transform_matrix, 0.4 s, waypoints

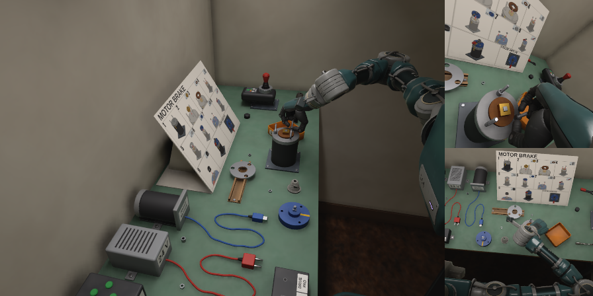R 412 -310 115, 2 -4 -100, 80 -60 4, 8, tips 18 30 106, 18 62 108, 7 44 67, -10 42 61, -21 41 55. Base. Camera 387 578 682, 23 -77 -59, -96 -26 -4
matrix: 0.604 0.797 0.016 0.412 0.797 -0.603 -0.037 -0.310 -0.020 0.035 -0.999 0.115; gripper: 0.008; thumb: 0.018 0.030 0.106; index: 0.018 0.062 0.108; middle: 0.007 0.044 0.067; ring: -0.010 0.042 0.061; little: -0.021 0.041 0.055
base: 0.000 0.000 0.000

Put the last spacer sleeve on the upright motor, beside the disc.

matrix: 0.634 0.773 0.020 0.421 0.774 -0.633 -0.031 -0.294 -0.012 0.035 -0.999 0.162; gripper: 0.011; thumb: 0.018 0.028 0.106; index: 0.018 0.065 0.108; middle: 0.007 0.044 0.072; ring: -0.010 0.042 0.063; little: -0.021 0.039 0.058
